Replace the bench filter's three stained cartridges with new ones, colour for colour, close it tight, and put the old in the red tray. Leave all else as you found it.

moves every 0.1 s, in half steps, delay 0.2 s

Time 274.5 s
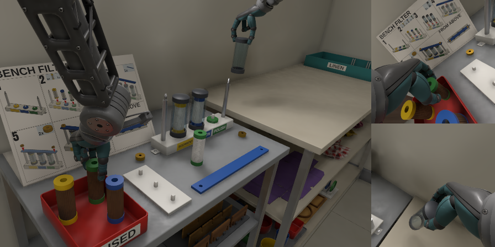C525 R560542537500600500429500570050t515513624i523578626m507579626r490543556e645433531 L457597384500600500564500423042t515481624i524425625m506423625r490458559e463468328

Lr500501503
hold
Lr500500501
hold
L500490500
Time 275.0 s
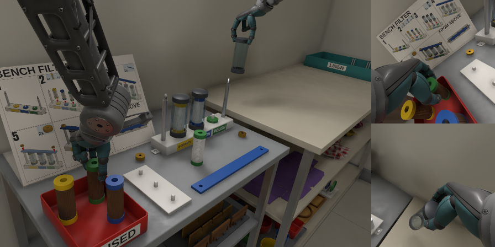C525 R560542537500600500429500570050t515513624i523578626m507579626r490543556e645433531 L457597384500600500564500423042t515482624i524425625m506424625r490459565e463468328

L500472500
L510452509
L531440527500506500500
L557440546502510499500t500506500i500494500m501494500
L571446556502512499500e489488500
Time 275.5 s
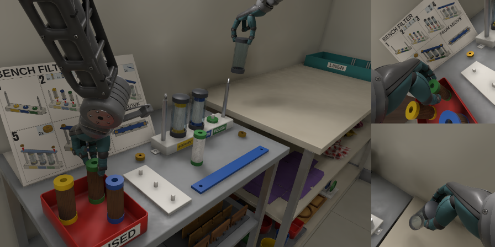C525 R560542537500600500429500570050t515513624i523578626m507579626r490543556e645433531 L457592384500600500564500423042t515482624i524425625m506424625r490459566e461464326

L580456563500512500500m500496500
L584468568500514500500
L589480570500514500500
L589490570500514500500
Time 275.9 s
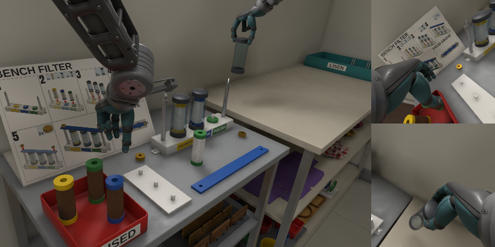C525 R560542537500600500429500570050t515513624i523578626m507579626r490543556e645433531 L470581394500600500558500419052t515487624i524420625m506419625r490459566e459461326

L589496570502516499500
L591502570502516499500e532558529
L589506570500516500500
L587510573500514500500
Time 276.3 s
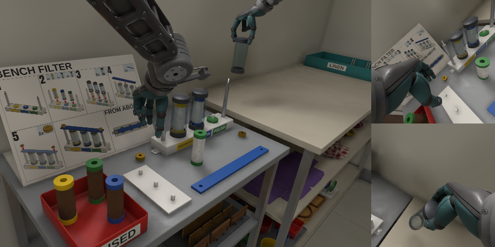C525 R560542537500600500429500570050t515513624i523578626m507579626r490543556e645433531 L488578408500600500550500413053t515487624i524419625m506419625r490459566e464471328

L588516568500514500500
L587522567500512500500
L574524559500510500500e543552548
L557520546499508498500
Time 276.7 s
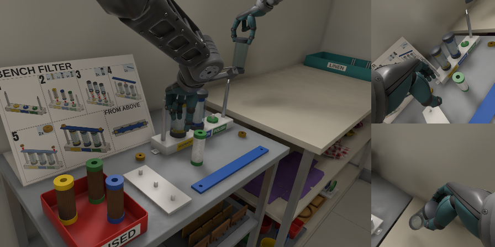C525 R560542537500600500429500570050t515513624i523578626m507579626r490543556e645433531 L506581422500600500540500408053t515487624i524419625m506419625r490459566e473484336

L531512527500506500500
hold
L503502501
hold
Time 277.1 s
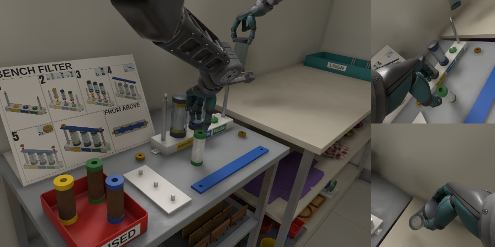C525 R560542537500600500429500570050t515513624i523578626m507579626r490543556e645433531 L518585432500600500535500406053t515487624i524419625m506419625r490459566e480492344

L500500500
L500502500
L499514498
L499530498
